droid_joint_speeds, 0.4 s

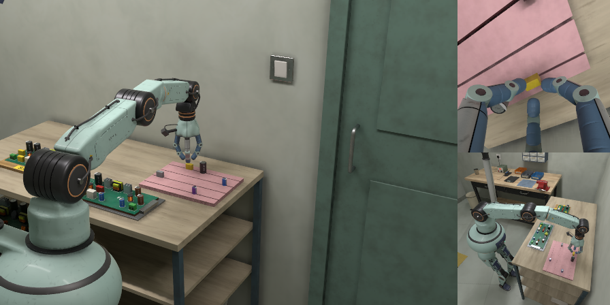R joints -7 70 29 -1 76 -24, 696 79 61, -1 -1 -100, 86 51 -1, 24, tips 0 -20 146, 17 10 147, -17 10 147. Torso joints 307. Base. Camera -924 -955 918, 81 43 -40, 47 -88 1

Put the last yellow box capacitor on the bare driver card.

[0.00, 0.10, -0.04, 0.00, -0.06, 0.00, 0.83, 0.000, 0.000, 0.000, 0.000, 0.000, 0.000, 0.000, 0.000, 0.000, 0.000, 0.000, 0.000, 0.000]
